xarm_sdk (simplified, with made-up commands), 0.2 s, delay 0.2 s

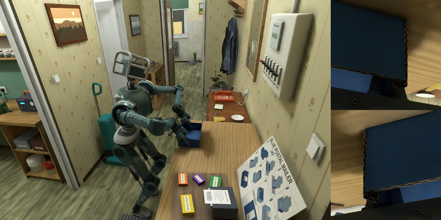R 455 -117 29, 60 0 -80, 1 100 0, 8. L 454 108 31, 59 -1 -81, 0 100 -1, 9. Base. Camera 587 -1223 856, -23 87 -44, 97 22 -7
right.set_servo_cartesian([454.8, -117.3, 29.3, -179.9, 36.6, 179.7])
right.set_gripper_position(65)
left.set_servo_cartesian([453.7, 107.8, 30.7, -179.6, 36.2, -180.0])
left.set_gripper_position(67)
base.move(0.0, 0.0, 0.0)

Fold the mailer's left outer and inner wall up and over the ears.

right.set_servo_cartesian([453.4, -117.1, 29.3, -180.0, 36.6, 179.7])
right.set_gripper_position(0)
left.set_servo_cartesian([453.8, 107.8, 30.9, -178.9, 36.2, -179.6])
left.set_gripper_position(8)
base.move(0.5, -3.2, 0.0)
